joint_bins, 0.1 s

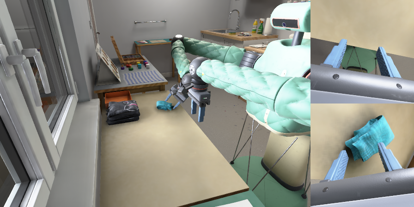R joints 108 54 -116 138 60 -97 39, 601 -278 42, 40 -41 -82, 57 -58 58, 60. L joints 108 43 -96 124 103 -87 80, 603 94 162, 0 0 -100, 0 -100 0, 60. Torso joints 443. Base. Camera 936 738 577, -20 -87 -45, -97 24 -4

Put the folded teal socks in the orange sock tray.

127 128 128 127 127 129 127 140 128 128 128 128 128 128 128 138 128 128 128 128
